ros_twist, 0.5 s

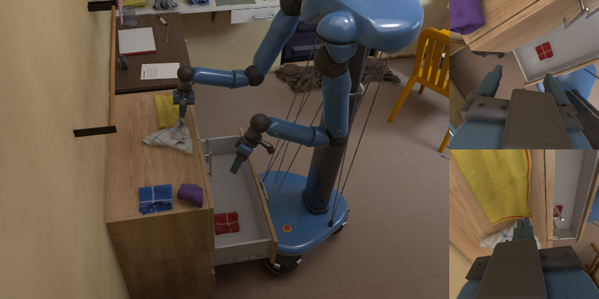R 570 -171 866, 13 0 -99, -99 0 -13, 2. L 375 196 878, 34 0 -94, -55 -81 -20, 90. Base. Camera 644 1333 2124, -13 -70 -71, -98 17 1

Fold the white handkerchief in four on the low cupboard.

right_twist: {linear: {x: -0.001, y: -0.007, z: 0.000}, angular: {x: 0.13, y: 0.00, z: 0.00}}
right_gripper: {position: 0.005}
left_twist: {linear: {x: 0.101, y: -0.120, z: 0.018}, angular: {x: 0.16, y: 0.17, z: -0.62}}
left_gripper: {position: 0.032}
cmd_vel: {linear: {x: 0.000, y: 0.000}, angular: {z: 0.000}}
